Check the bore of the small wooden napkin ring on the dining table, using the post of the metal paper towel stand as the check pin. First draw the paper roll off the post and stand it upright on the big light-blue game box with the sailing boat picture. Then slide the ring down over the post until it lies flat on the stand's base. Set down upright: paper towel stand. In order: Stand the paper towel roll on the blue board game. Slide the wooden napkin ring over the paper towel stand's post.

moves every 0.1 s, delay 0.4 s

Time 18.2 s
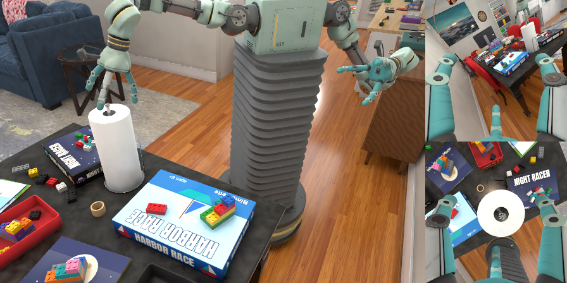C535 R420600454469594483496517599142t500418647i571541647m429541647e434542534 L621599483416507447446496584142t500582647i571459647m429459647e680639567

hold
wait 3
R502498503
R502497504
hold
hold
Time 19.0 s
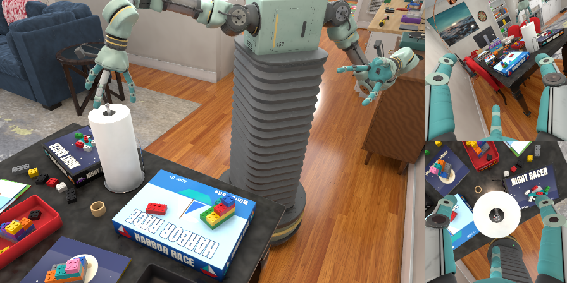C535 R418601455469594483500518598142t500418647i571541647m429541647e434541536 L621599483416507447446496584142t500582647i571459647m429459647e680640567

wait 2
R501507501501500498500
R500518501502500496500t500501500i499499500m501499500
R500534501i499500500m501500500
R500546501
R501550501i501500500m499500500
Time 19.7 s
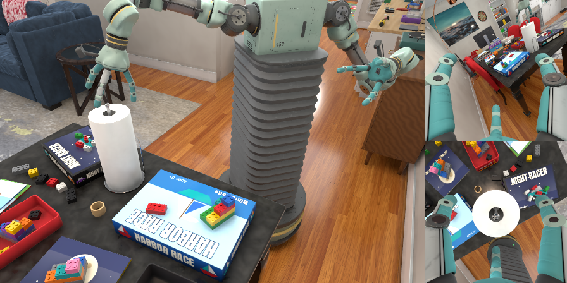C535 R418600456469594483500518598142t500418647i571541647m429541647e434541537 L621599483416507447446496584142t500582647i571459647m429459647e680640567

R502547501
R501538502
R501529502
R501518502
hold
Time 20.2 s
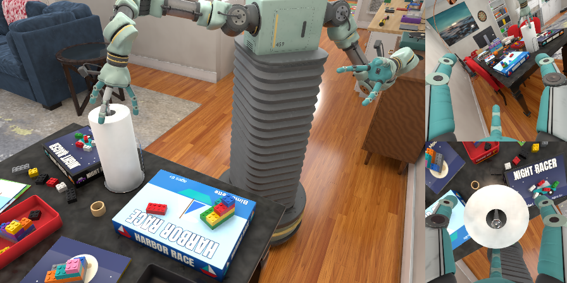C535 R418615456472595485500516599142t500419647i570541647m430541647e433546535 L621599483416507447446496584142t500582647i571459647m429459647e680640567

Ri499500500
Rm504498500
Rm510495500
Ri499500501m510495500
Rm509495499
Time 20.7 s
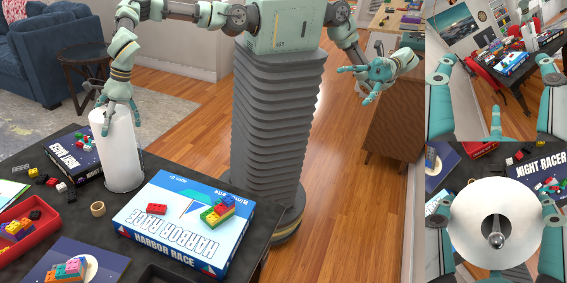C535 R418625456472595485500516599142t500418646i572541646m429540647e432550533 L621599483416507447446496584142t500582647i571459647m429459647e680640567

Ri498499501m505497500
Rt500507502i489493504m505497501
Rt500514504i481489506m512493503
Rt500518504i477487506m519490503
Ri481489505m520489502
Rm520489502
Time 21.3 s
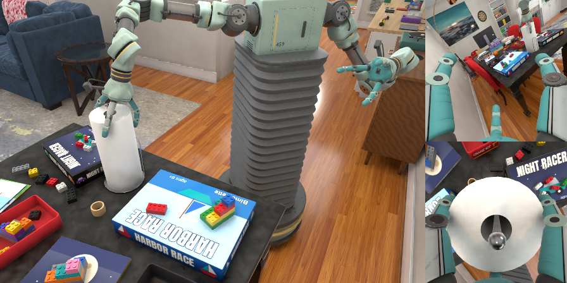C535 R418625456472595485500516599141t500418646i573542646m441534646e432551533 L621599483416507447446496584142t500582647i571459647m429459647e680640567

R500499501500500500500t500510503m521489502
R501493501502500497500m521489501
R501483502503500494500
R501469502505500492500i486494504
R502454503505500491500m517491501
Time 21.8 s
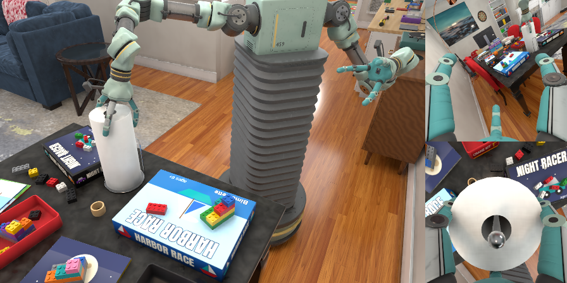C535 R418625456473595485500516599126t500427648i564538648m442533648e432551533 L621599483416507447446496584142t500582647i571459647m429459647e680640567

R504441504503500494500e503486499
R506431504500500498500t499508502i489491503m513493501
R507425505498500502500
R507423505
R507423505498500503500
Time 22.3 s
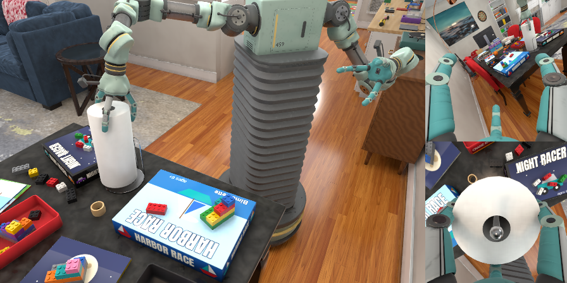C535 R418618456480597490502511599118t500429649i560537649m448530649e432550532 L621599483416507447446496584142t500582647i571459647m429459647e680640567

R507423505498500503500t499507501i492491502m512494500
R508423505498500503500
R509423505498500504500t499507501e522456501
R510423506498500504500t499506501
R511424507498500504500t499506501
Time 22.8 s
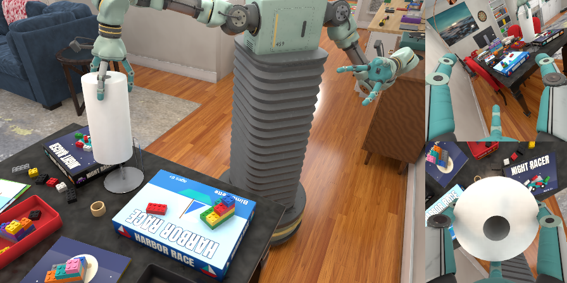C535 R421591457480597489502511599116t500430650i558536650m449529650e435538534 L621599483416507447446496584142t500582647i571459647m429459647e680639568

R510428507498500503500t498506501
R509433506t498506502m511493500
R507445504499500502500t498506502
R504458503t498506502
R502474501t498507501
